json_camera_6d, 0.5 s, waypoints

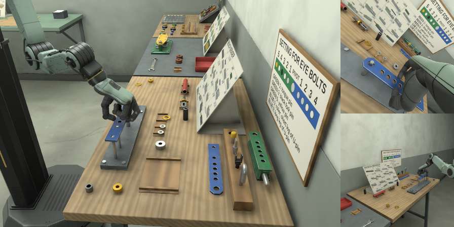R -176 30 989, -6 91 41, 99 10 -6, 20, tips 21 29 130, 23 81 132, 8 54 76, -14 52 67. Base. Camera 626, -1 -86 -50
{"arm": {"position": [-0.176, 0.030, 0.989], "rotation": [0.092, -0.407, 0.909, 0.994, 0.096, -0.057], "gripper": 0.020, "thumb": [0.021, 0.029, 0.130], "index": [0.023, 0.081, 0.132], "middle": [0.008, 0.054, 0.076], "ring": [-0.014, 0.052, 0.067]}, "base": [0.000, 0.000, 0.000]}

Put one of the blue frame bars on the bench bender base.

{"arm": {"position": [-0.176, 0.061, 1.008], "rotation": [0.092, -0.406, 0.909, 0.994, 0.096, -0.058], "gripper": 0.005, "thumb": [0.023, 0.051, 0.118], "index": [0.027, 0.059, 0.119], "middle": [0.008, 0.053, 0.076], "ring": [-0.014, 0.052, 0.068]}, "base": [0.000, 0.000, 0.001]}
